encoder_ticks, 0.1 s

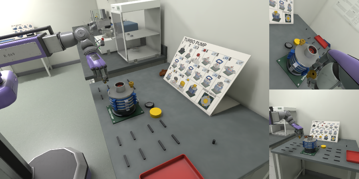R joints 20 94 46 -34 -80 70, 562 -292 171, 1 0 -100, 3 -100 0, 16, tips 15 31 121, 24 63 123, 5 63 122, -8 29 64, -17 31 57. Torso joints 689. Base. Camera 359 -954 516, 41 73 -54, 83 -55 -11
2279,3113,46,1657,1139,2848,16,15,31,121,24,63,123,5,63,122,-8,29,64,-17,31,57,689,0,0,2048

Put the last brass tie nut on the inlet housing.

2334,3148,40,1677,1146,2773,1,18,47,116,22,52,120,6,57,121,-8,29,62,-16,30,58,689,0,0,2048
